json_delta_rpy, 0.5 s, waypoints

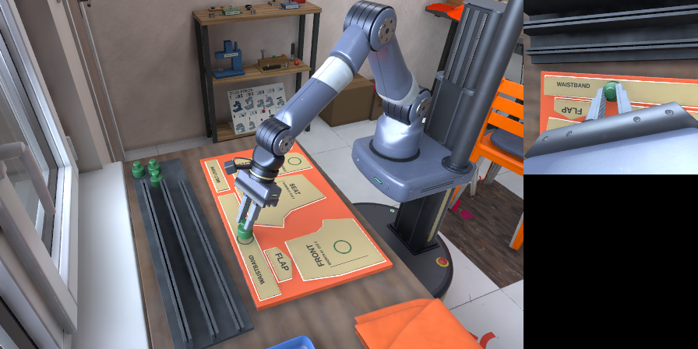R 652 189 812, 39 13 -91, 30 -95 -1, 21. Base. Camera 846 807 1450, -29 -74 -61, -93 36 0

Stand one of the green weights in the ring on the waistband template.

{"arm": {"position": {"x": 1.0, "y": -0.6, "z": -14.4}, "rotation": {"roll": -0.5, "pitch": 0.0, "yaw": 0.0}, "grip": 0.34}, "base": {"forward": 0.0, "left": -0.1, "turn_left": 0.0}}
